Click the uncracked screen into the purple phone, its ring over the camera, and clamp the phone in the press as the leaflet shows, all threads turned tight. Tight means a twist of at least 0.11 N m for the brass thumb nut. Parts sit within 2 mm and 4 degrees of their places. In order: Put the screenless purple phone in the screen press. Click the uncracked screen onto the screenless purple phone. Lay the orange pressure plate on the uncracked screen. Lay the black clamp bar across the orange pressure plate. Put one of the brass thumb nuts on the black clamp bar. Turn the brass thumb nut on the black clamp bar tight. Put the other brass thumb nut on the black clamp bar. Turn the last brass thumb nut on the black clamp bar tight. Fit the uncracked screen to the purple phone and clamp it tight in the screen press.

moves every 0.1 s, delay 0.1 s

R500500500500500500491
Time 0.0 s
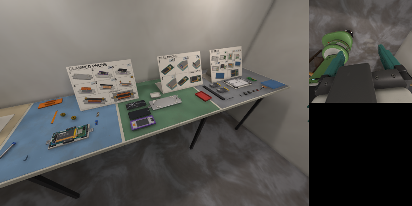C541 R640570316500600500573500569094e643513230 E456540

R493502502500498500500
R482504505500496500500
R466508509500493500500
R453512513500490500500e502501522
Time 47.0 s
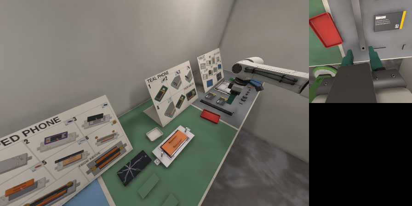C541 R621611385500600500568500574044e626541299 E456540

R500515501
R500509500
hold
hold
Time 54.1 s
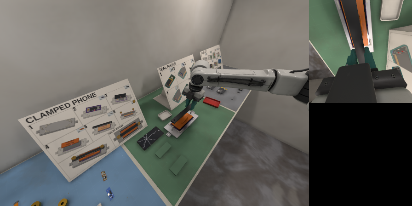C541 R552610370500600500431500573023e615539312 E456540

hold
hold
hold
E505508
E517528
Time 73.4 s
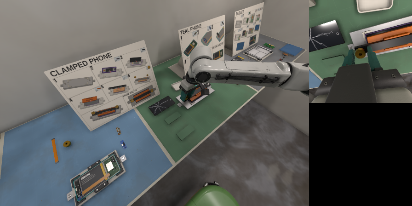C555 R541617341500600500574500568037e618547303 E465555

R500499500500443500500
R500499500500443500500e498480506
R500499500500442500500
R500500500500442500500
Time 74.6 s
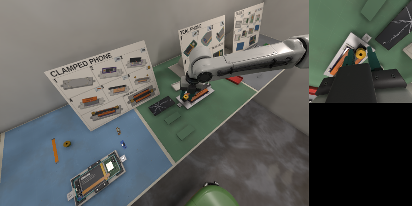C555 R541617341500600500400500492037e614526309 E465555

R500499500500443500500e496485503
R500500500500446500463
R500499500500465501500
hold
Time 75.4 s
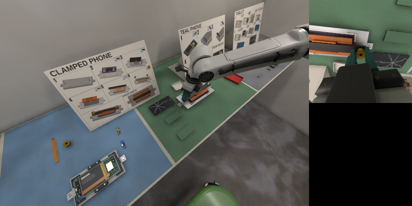C555 R541617341500600500438500421025e613521310 E465555

R500500500500524500500
R500500500500547500500e503510498
R500500500500559500500
R500500500500560500500
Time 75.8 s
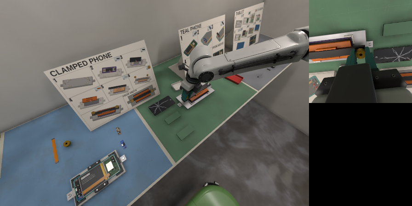C555 R541617341500600500416500446025e613523309 E465555

R500500500500561500500e503514498
R500500500500561500500
R500500500500561500500
R501500500500561500500
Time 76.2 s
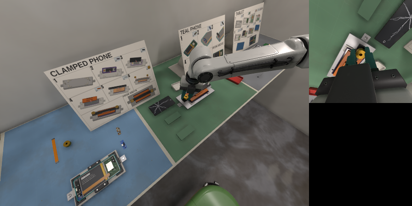C555 R541617341500600500405500530025e615529308 E465555

R501500500500561500500e503516496
R501500500500561500500
R501500500500561500500
R501500500500561500500e502518495
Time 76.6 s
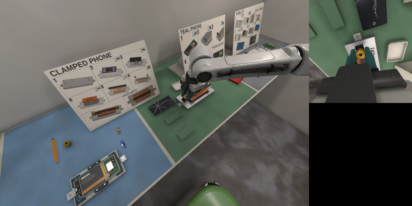C555 R541617341500600500463500593025e617536306 E465555

R501500500500561500500
R501500499500561500500e502518494
R501500499500561500500
R501500499500561501500e501519493
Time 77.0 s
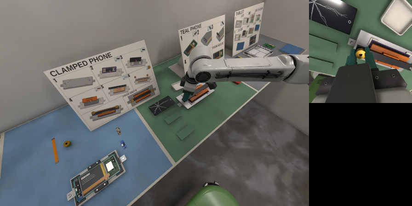C555 R541617342500600500548500588025e617544304 E465555

R501500499500561501500
R501500499500561500500
R501500499499561500500e499521493
R501500499499561500500
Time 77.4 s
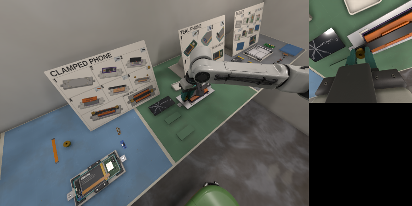C555 R541617342500600501598500519025e617553301 E465555

R501500499500561500500
R500500499500561500500e496523492
R500500499500561501500
R500500499500557501500e494522492
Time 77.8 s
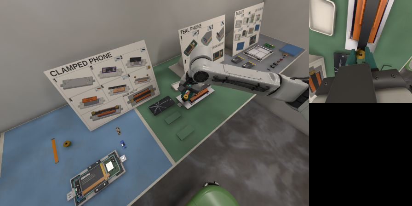C555 R541617342500600500577500437025e615562298 E465555

R500500499500537500500
hold
hold
R500500500500500500500
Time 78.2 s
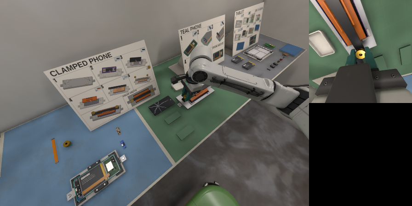C555 R541617342500600500533500406025e614568296 E465555

hold
R500500499500500500512
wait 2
R500500500
hold
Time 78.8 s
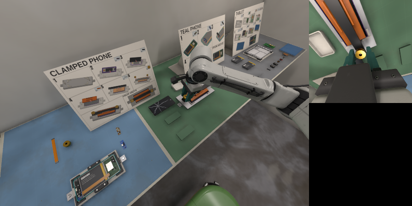C555 R541617341500600500533500405037e614568296 E465555

R500500500
R500500500500486500500
R500500500500463500500e505484505
R500499500500446500500
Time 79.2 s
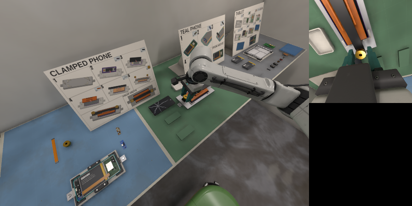C555 R541617341500600500546500411037e614568296 E465555

R500499500500440500500e507475508
R500500499500439500500
R500499500500439500500
R500499500500439500500e503477507
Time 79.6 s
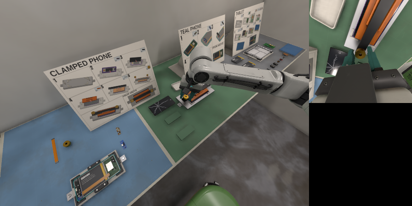C555 R541617341500600500597500476037e616558300 E465555

R500500500499439500500
R500500500500439500500e502476507
R500500500500439500500
R500499500500439500500
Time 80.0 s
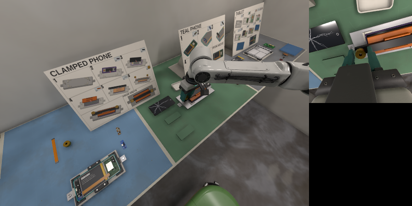C555 R541618342500600500573500568037e617547303 E465555

R500499499500439500500
R500499499500439500500e500479505
R500499500500439500500
R500500500500439500500
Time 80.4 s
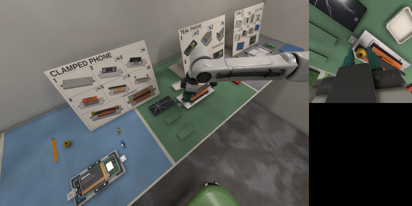C555 R541617341500600500505500600037e617541305 E465555

R500500500500439500500e496481506
R500499500500439500500
R500499500500439500500
R500500500500439500500
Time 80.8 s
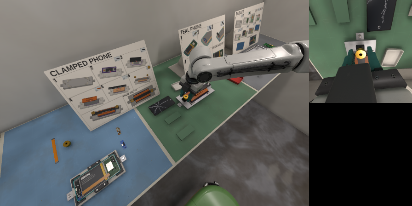C555 R541617342500600500426500567037e616533307 E465555

R500500500500439500500e496483505
R500499500500439500500
R500499499500438500500
R500499500500438500500e494484504
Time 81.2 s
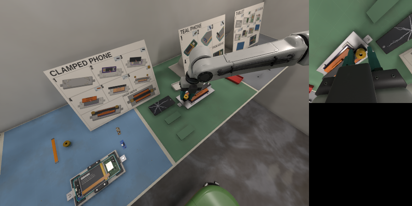C555 R541617342500600500401500486037e614526309 E465555

R500500500500439500500
R500499500500453501463
R500500499500476501500
R501500500500493500500
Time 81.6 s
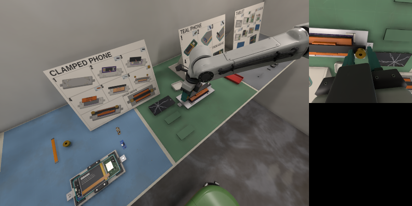C555 R541617341500600500438500421037e612520310 E465555

R500500500
hold
hold
R500499500500513500500
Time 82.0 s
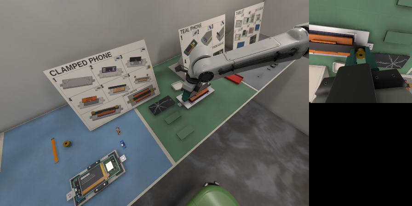C555 R541617341500600500439500421026e612520310 E465555

R500499500500537500500e504506498
R500499500500554500500
R500499500500560500500
R500499500500561500500e505515497
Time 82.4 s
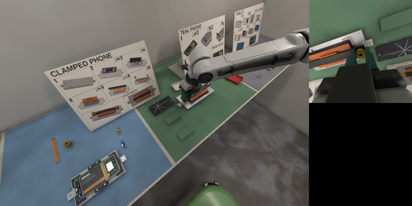C555 R541618341500600500403500475026e614526309 E465555

R500499500500561500500
R500500500500561500500e503513497
R500500500500561500500
R501500500500561500500
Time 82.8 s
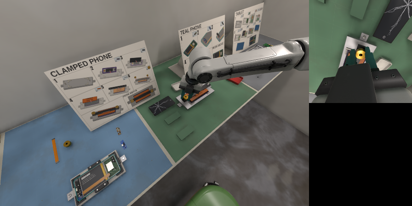C555 R541618341500600500413500550026e615531308 E465555

R501500500500561500500
R501500500500561500500e504516495
R501500500500562500500
R501500500500562500500
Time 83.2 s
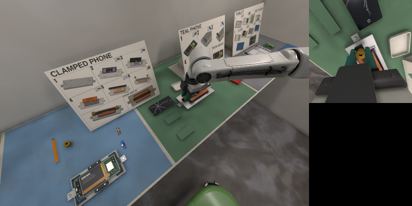C555 R541618342500600500483500599026e617537306 E465555

R501500500500561500500e501518495
R500500500500561500500
R500500500500561500500
R500500500500561500500e500520494
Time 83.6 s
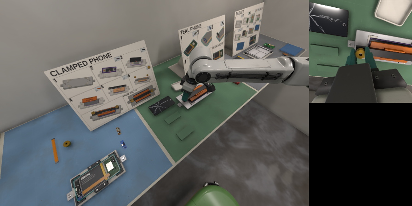C555 R541618341500600500573500568025e617547303 E465555

R500500500500561500500
R500500500500561500500
R500500500500561500500e498521493
R501500500500561500500
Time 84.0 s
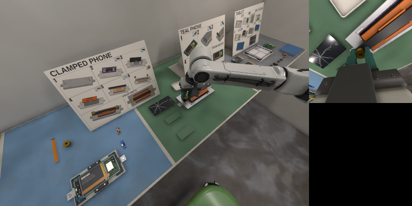C555 R541618341500600500599500487025e617556300 E465555

R501500500500561500500
R501500500500561500500e496523492
R501500500500561500500
R501500500500548500500
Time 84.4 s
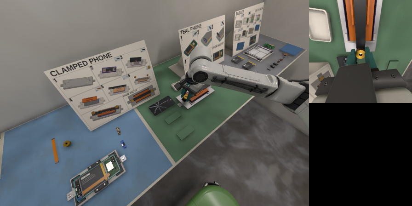C555 R541618341500600500562500422025e615563298 E465555

R501500500500525500500
hold
hold
hold
